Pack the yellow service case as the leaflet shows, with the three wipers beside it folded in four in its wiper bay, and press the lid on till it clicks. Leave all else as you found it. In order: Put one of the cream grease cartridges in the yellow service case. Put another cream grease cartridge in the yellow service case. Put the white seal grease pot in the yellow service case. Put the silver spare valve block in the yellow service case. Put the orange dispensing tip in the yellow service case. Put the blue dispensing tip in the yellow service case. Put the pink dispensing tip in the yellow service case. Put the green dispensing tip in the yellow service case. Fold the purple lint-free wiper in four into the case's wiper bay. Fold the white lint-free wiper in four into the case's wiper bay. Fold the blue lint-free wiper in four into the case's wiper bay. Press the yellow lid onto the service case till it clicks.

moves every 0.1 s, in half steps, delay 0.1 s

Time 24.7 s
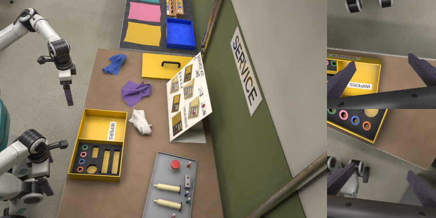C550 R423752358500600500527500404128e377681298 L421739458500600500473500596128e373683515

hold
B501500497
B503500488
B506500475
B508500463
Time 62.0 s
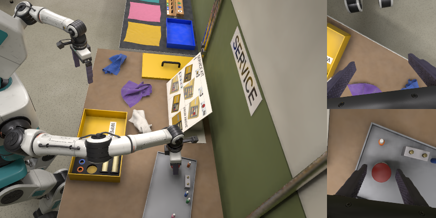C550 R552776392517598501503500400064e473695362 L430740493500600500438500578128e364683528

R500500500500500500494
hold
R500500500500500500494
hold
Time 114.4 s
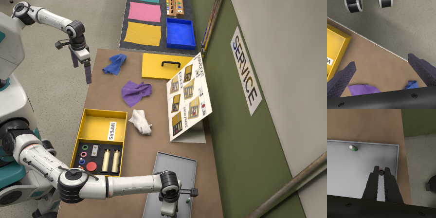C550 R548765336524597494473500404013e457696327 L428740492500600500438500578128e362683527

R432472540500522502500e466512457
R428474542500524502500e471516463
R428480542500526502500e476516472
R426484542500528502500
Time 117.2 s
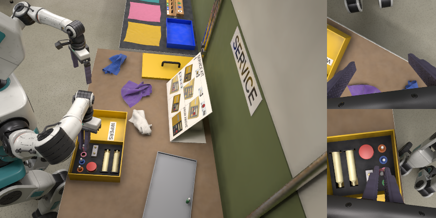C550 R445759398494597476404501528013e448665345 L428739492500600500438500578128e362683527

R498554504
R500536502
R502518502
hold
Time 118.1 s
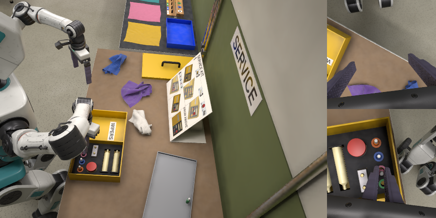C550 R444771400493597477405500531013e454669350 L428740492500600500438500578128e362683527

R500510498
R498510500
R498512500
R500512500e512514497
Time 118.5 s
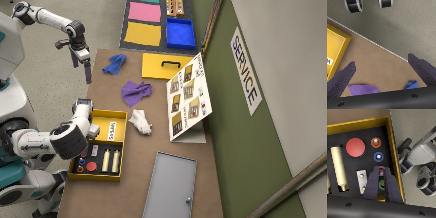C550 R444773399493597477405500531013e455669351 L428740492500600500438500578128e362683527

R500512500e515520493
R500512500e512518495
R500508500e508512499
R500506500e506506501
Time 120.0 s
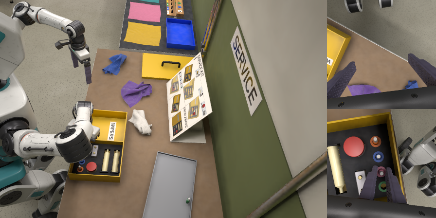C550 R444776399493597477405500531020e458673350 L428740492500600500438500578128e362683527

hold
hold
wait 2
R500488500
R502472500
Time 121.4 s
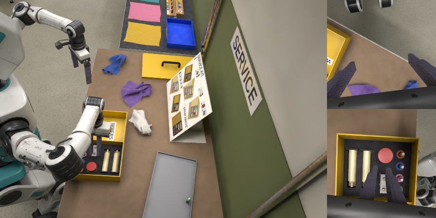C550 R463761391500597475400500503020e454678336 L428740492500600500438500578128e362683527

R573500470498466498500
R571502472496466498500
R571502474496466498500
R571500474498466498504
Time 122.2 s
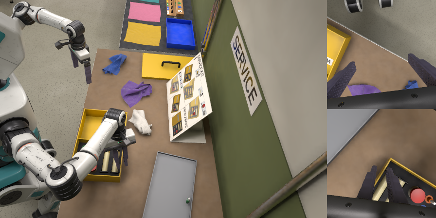C550 R494761379514596476411501454024e454690327 L428739492500600500438500578128e362683527

R569500474498466498503
R569500474498466498500
R571500474498466498500
R570500476498466498500
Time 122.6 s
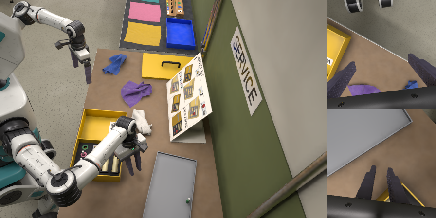C550 R508761374520596479424502435027e454693325 L428740492500600500438500578128e362683527

R568502476498466498500
R569502474498466498500
R569500474498464498503
R570500476498466496500
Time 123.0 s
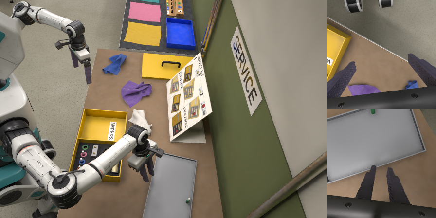C550 R523762368525596484443501418027e454695324 L428740492500600500438500578128e362683527

R570500476498468496500
R573500474496468498500
R577504473498472498500
R583506471498476498500
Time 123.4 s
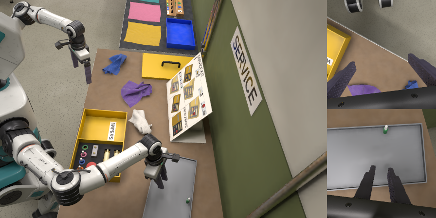C550 R540762362530595490466501406030e457694328 L428740492500600500438500578128e362683527

R585506467498478498500
R585506469498478498500
R581510471500480498500
R575518474500482498500
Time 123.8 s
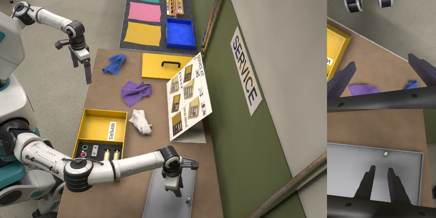C550 R558764355531595494482500402030e465695340 L428739492500600500438500578128e362683527

R552540482498488498500
R529560492498494498500
R514554497
R508538499
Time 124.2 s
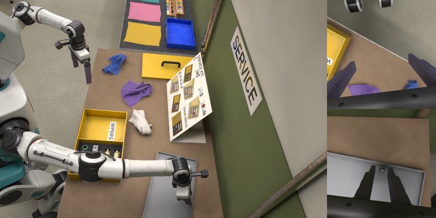C550 R566774352532595496488500401030e470702348 L428740492500600500438500578128e362683527

R504518500
hold
hold
hold
R498500500500500500495
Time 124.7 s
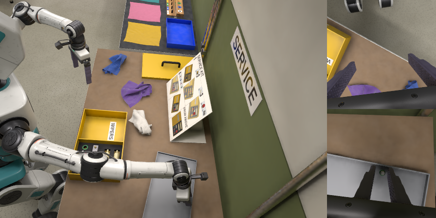C550 R567776352533594496488500401030e470703349 L428740492500600500438500578128e362683527

hold
R500500500
hold
R500500500500500500495
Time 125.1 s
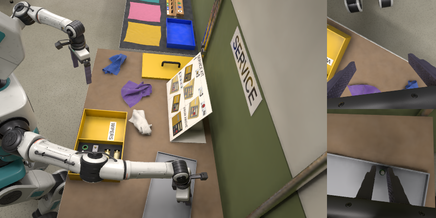C550 R567776352533594496487500401025e470703348 L428740492500600500438500578128e362683527

R500500500
R500500500500500500495
hold
R500500500500500500495
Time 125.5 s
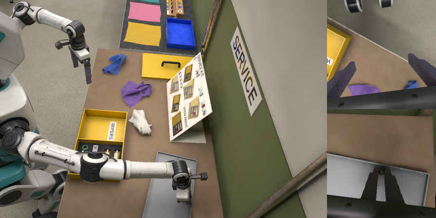C550 R567776352533594496488500401015e470703348 L428740492500600500438500578128e362683527

hold
hold
hold
R500488500500500500496
R500472502500500500504
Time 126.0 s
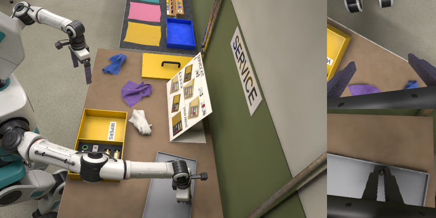C550 R567776352533594496488500401013e470702348 L428740492500600500438500578128e362683527

R494452503500502500500
R485440507500504502500
R463446515500510502500e475466464
R439462527500514500500
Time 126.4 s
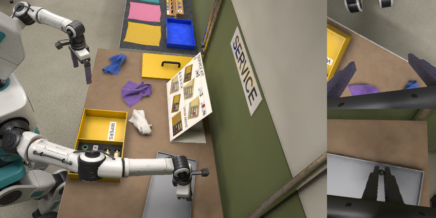C550 R564765353532595495485500401013e467696345 L428740492500600500438500578128e362683527

R427472532500518500500
R423476535502520502500
R422480537500520502500
R421484535500522502500
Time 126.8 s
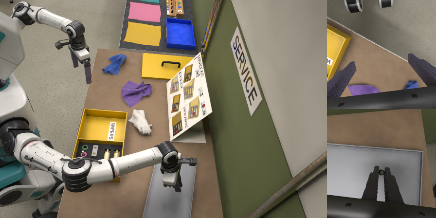C550 R549759360532594491472500404013e459691333 L428740492500600500438500578128e362683527

R419490535500524502500e480498474
R419498535502526502500
R419502535502528502500
R416502537500530502500
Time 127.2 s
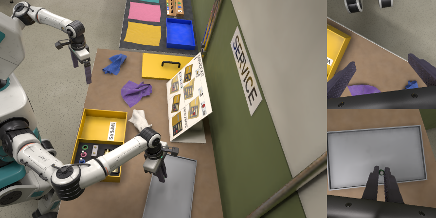C550 R532757368530594485455501411013e455691328 L428740492500600500438500578128e362683527

R416502537500530502500
R419500535500530502500
R419500535500530502500
R418500537502528502500
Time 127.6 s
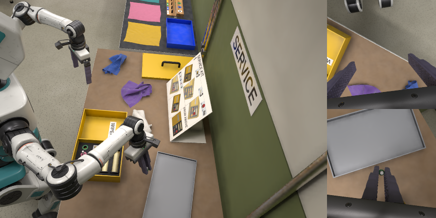C550 R514757376526594479436500423013e454686330 L428739492500600500438500578128e362683527

R418500537502528502500
R418502537502530502500e504478522
R416502537500530502500
R418502537500528502500
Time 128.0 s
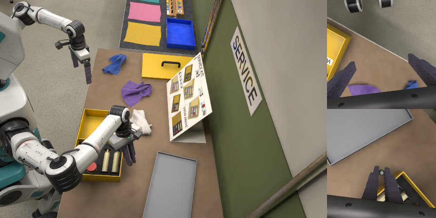C550 R496757384521594474421500439013e454680334 L428739492500600500438500578128e362683527

R418500537502528500500
R418500539502530500500
R418500539502530502500
R418502539502528502500
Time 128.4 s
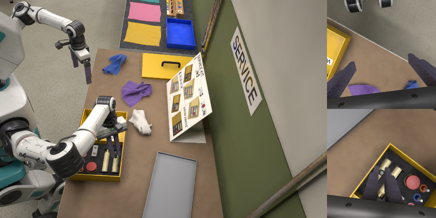C550 R478757393515594470410501457013e454672343 L428740492500600500438500578128e362683527

R418502539502528502500e500472546
R418500539502530502500e508488543
R418500539500530502500e518502542
R418502537500528500500e525512540
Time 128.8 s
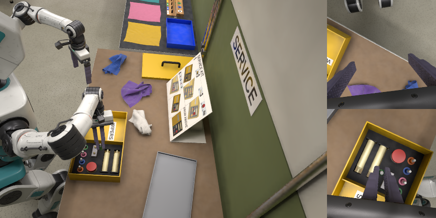C550 R463758400509594468403500474013e454668351 L428739492500600500438500578128e362683527

R423508535502526500500e527518540
R433516532502524502500e527520540
R458540522502516502500e525522536
R483560511
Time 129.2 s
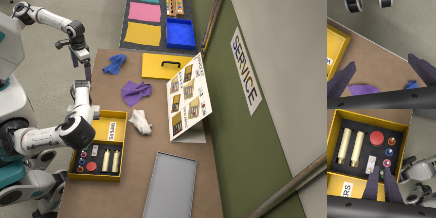C550 R445760408502594467400501495013e461672363 L428739492500600500438500578128e362683527

R498556504
R500536502
R500518500
hold
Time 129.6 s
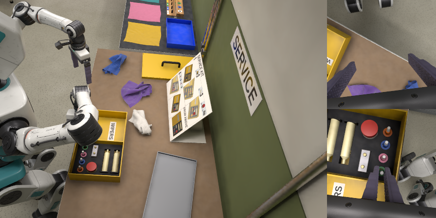C550 R444770409501594467400500496013e463674366 L428740492500600500438500578128e362683527

R502500500500502500500
hold
hold
hold
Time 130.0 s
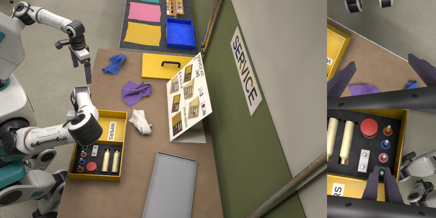C550 R444771409501594467400500497013e463674366 L428740492500600500438500578128e362683527

R498502500
R498504500
R500508500
R500510500
R500510500
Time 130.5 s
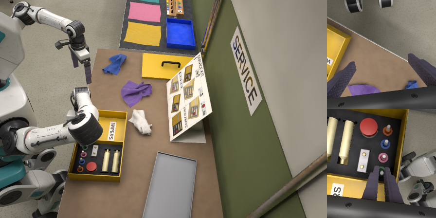C550 R444772409501594467400500497013e463675367 L428740492500600500438500578128e362683527

R500512500
R500512500
R500512500
R500510500
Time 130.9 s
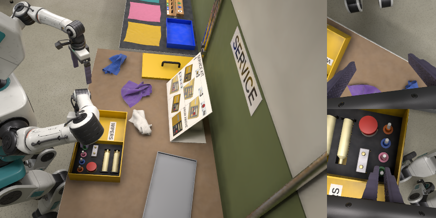C550 R444774409501594467400500497013e464675368 L428740492500600500438500578128e362683527

R500508500
hold
R500502500
hold
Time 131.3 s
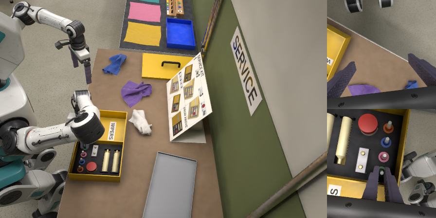C550 R444776409501594467400500497013e464676369 L428740492500600500438500578128e362683527

hold
R500500500500500500510
R500500500500500500507
hold
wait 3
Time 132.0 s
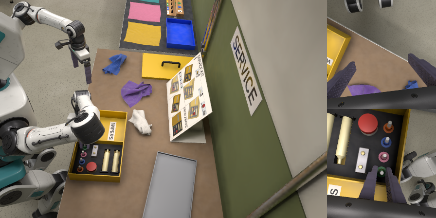C550 R444776409501594467400500497020e464676369 L428740492500600500438500578128e362683527

hold
hold
hold
hold
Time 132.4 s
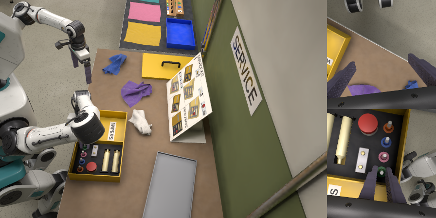C550 R444776409501594467400500497020e464676369 L428740492500600500438500578128e362683527

R500498500 L500500502500494500500
R500494500 L500502502498488500493
R500486500 L502504504496480500500
R500482500 L501506508496472500488
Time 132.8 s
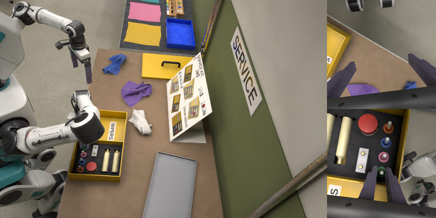C550 R444775409501594467400500497020e464676368 L428740493500600500434500576128e362683527

R500480500 L503506508496466500500
R500480500 L503504508496464500494
R500478500 L503504510496464500500
R500478500 L503504510496464500495
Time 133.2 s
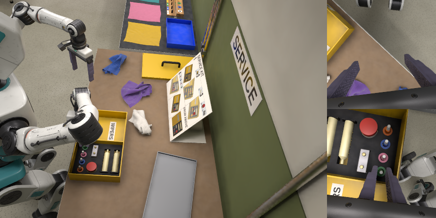C550 R444771409501594467400500497020e462673366 L429741495501600496416503555110e361684529

R500478500 L501506508496464500500
R500480500e499500490 L501506508496464500495
R500480500 L501506508496464500500
R500480500 L503506508494464497494e488494505
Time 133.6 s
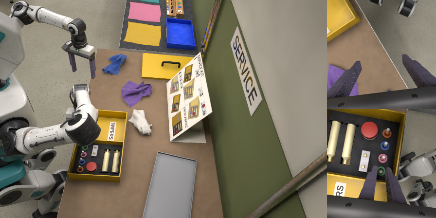C550 R444766409501595467400500497020e462673364 L429742497502600494405504530100e359684530

R502480502502500500500 L503506508494464497500
R504482504502500500504 L503504508496464500495
R506482505504500500500 L503504508496464500500
R505482506504500500507 L503506510496464500494
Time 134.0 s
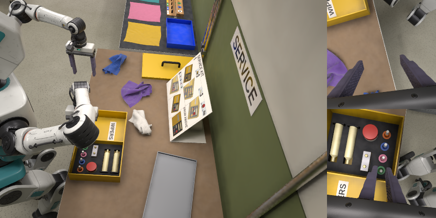C550 R444762409501595469400500497020e461672361 L430743498505599491400506503089e356683531

R507482507506500501500 L501506510496464500500
R509484509506500501503 L503506508496464500495
R509484511506500501500 L505504508496464500500
R509486511508500501504 L503506510496464500495
